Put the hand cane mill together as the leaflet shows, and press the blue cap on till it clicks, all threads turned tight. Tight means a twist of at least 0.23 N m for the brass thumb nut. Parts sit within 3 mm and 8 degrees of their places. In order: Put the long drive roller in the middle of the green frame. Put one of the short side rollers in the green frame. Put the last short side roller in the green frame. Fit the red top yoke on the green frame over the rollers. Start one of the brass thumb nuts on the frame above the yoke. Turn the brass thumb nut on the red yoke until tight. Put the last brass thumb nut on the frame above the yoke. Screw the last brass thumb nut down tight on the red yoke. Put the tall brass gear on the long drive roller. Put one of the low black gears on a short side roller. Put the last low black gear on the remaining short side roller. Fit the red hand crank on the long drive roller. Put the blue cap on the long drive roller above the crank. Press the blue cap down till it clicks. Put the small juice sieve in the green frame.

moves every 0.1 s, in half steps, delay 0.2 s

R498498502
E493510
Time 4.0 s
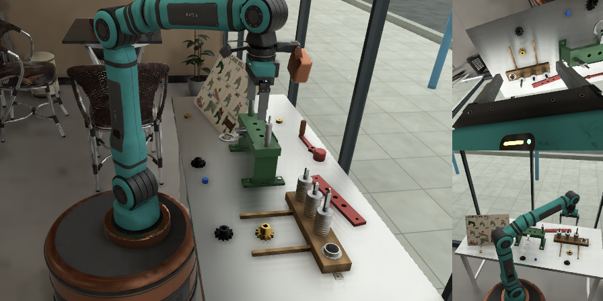C530 R522608487500600500485500599110

E477535
E456566
E442587
E441588
E457565
hold
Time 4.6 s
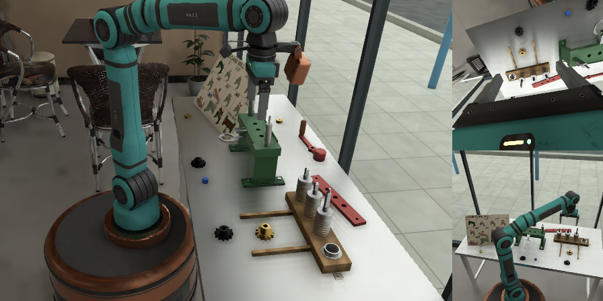C530 R522608487500600500485500599110

hold
hold
hold
hold
hold
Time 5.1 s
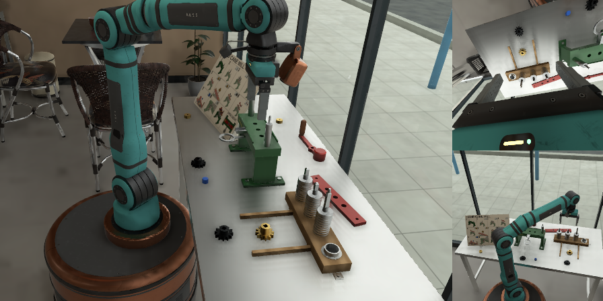C530 R522608487500600500485500599110

R506504501500500500460
R517514496500500500460
R538534491500500500460
R557550486500500500466
R576566481
R586574479
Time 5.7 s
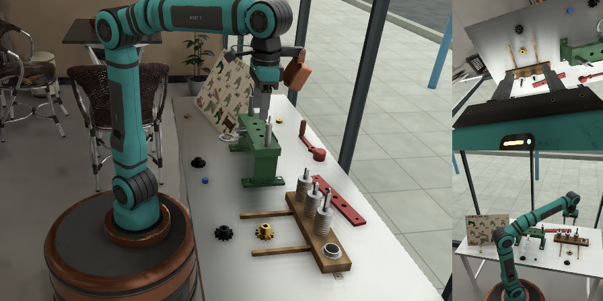C530 R526612486500600500485500599050

R592580477
R592582478
R594582480
R592582477
R594580478
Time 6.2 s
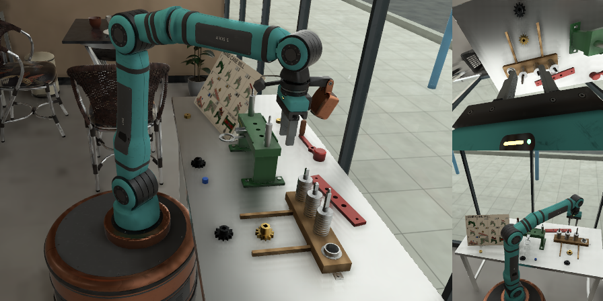C530 R545629481499600500485500599045

R592580477
R588576479
R580572480498500498500
R569560482
R555548486
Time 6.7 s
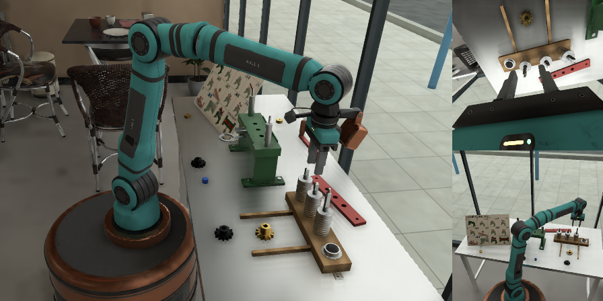C530 R565646476499600500485499599045

R538532491
R523520495
R512508498
hold
hold
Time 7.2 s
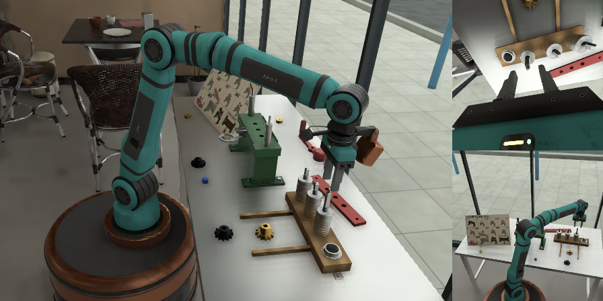C530 R575656473500600500485500599045

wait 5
R495496503
R495494503
hold
hold
R498496502
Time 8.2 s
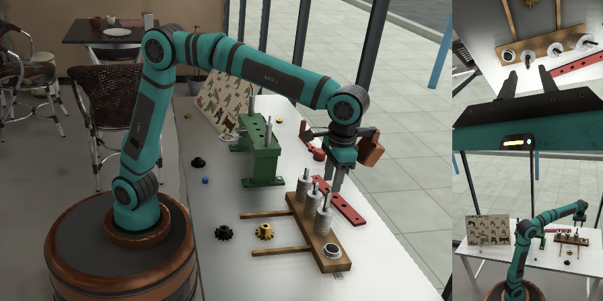C530 R576656473500600500485500599045

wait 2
R498508502
R496522501500498500500
R496546501
R496560501500496500500
R498568502
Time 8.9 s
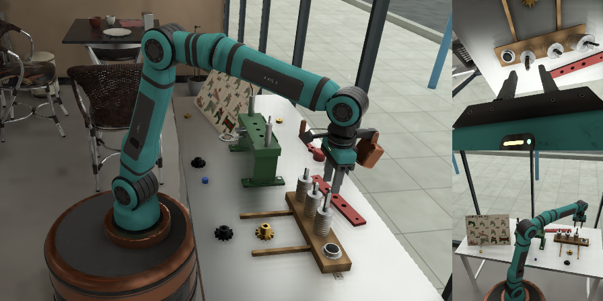C530 R576658473500600500485500599045

R498564502
R498550502
R498532502
R498516502
R498504502
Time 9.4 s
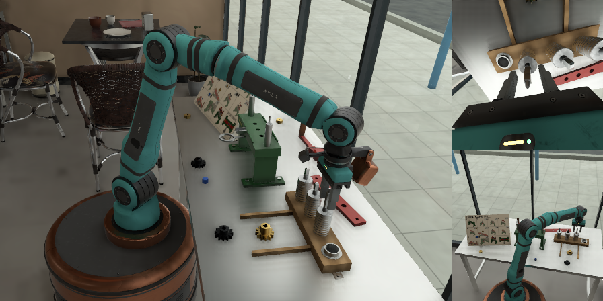C530 R576671473500600500483500599045

hold
hold
R498496502500500500460
R498496502500500500460
R498496502500500500467
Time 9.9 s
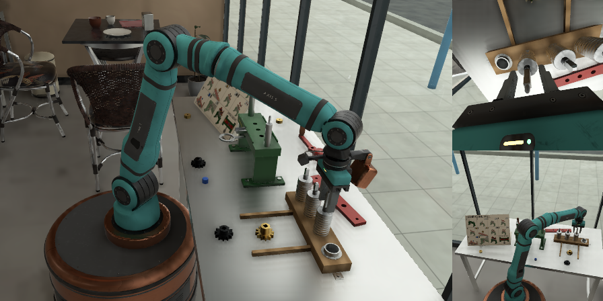C530 R575673473500600500483500599043

hold
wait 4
R498486502
R498472502
R498456502
R498440502500500498500
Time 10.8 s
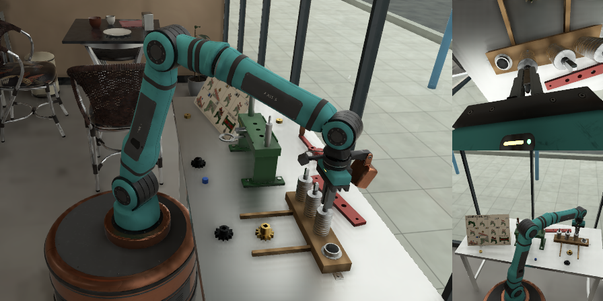C530 R575673473500600500483500599011

R497418504
R497404508
R490384523
R483376538
R479368551
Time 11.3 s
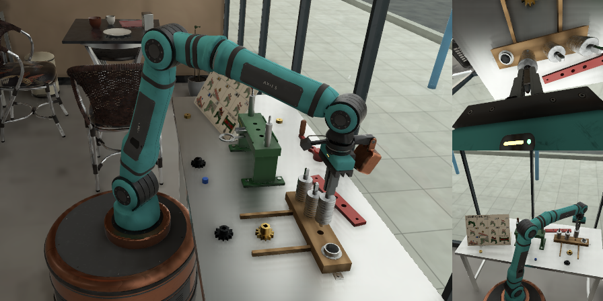C530 R575659474500600501483499599011

R476366557
R475374565
R469386574
R462406591
R458424606
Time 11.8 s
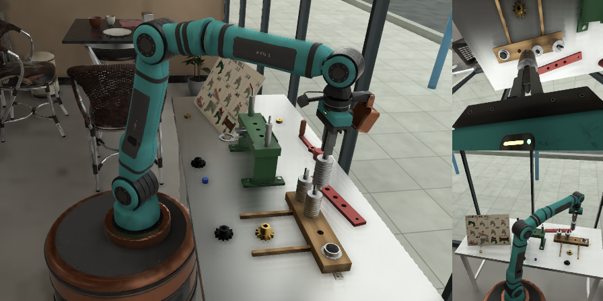C530 R571634485500600500483500599011

R452436618
R451438622
R451440622
R451440621
R451440621
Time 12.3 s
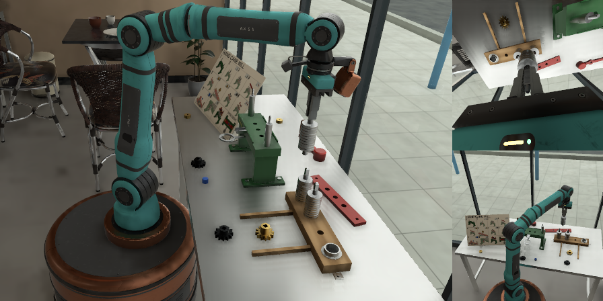C530 R562620507500600500483500599011

R451440621
R451440621
R454442618
R457450610
R461460599
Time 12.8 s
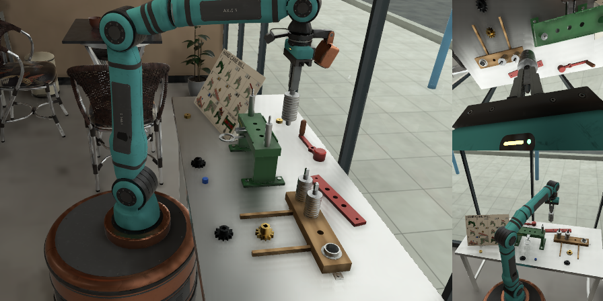C530 R552609533500600500483500599011

R468482580
R473502566
R473530564
R472550570
R466568583
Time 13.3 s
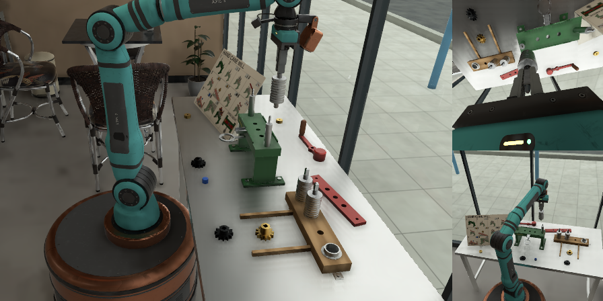C530 R545605551500600500483500599011

R463576589
R463580589
R466578581
R476574557
R484566532
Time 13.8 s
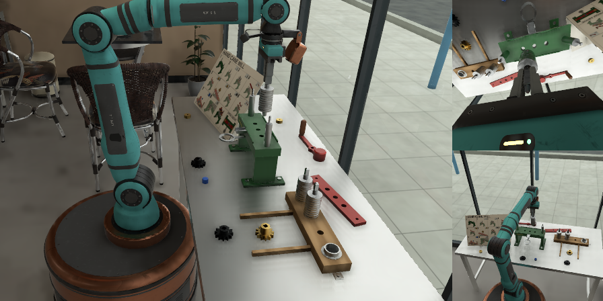C530 R538622569501600500483500599011

R494550511
R497532504
hold
R498498500
hold
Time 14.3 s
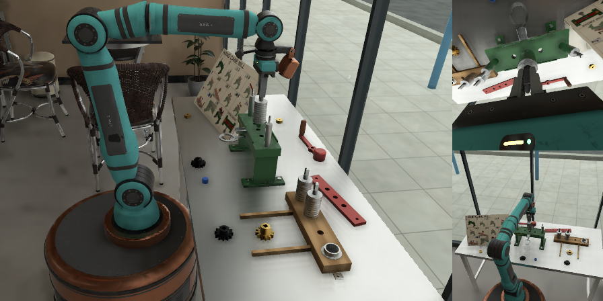C530 R536635575500600500483500599011

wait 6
R498492498
hold
hold
hold
hold
hold
R496492499
R496496499498502500500
R496500499
R498504500
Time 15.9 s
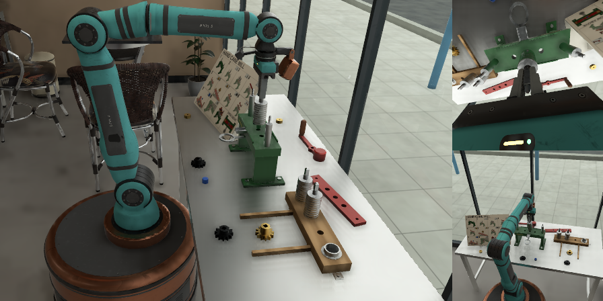C530 R536636574500600500483500599011

R498504500
R498504500
R498504500
R498504500
R498504500
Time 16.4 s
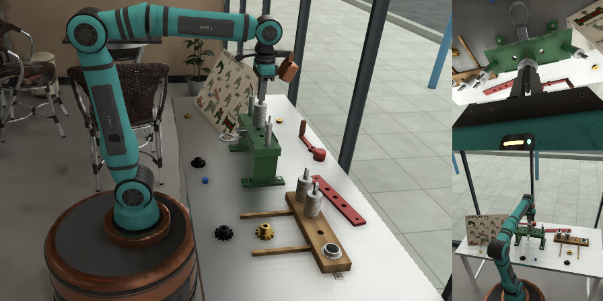C530 R536638574500600499484501599011

R498504500
R498504500
R498504500
R498504500
R498502500
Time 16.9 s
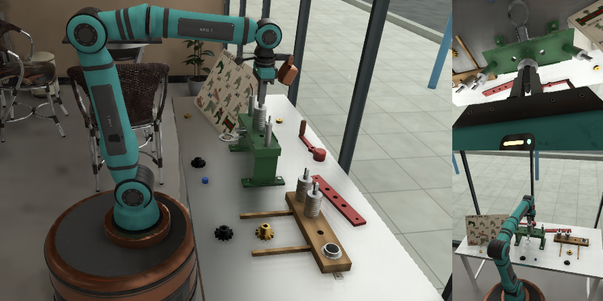C530 R536641574500600499484501599011

hold
hold
R498500500500500500514
hold
hold
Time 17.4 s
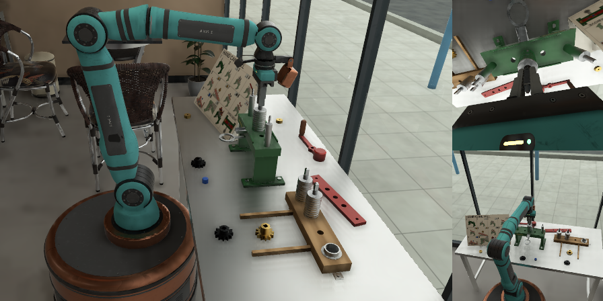C530 R536643574500600499484501599011

hold
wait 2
R498486500
R498474500
R498454500
R496444499
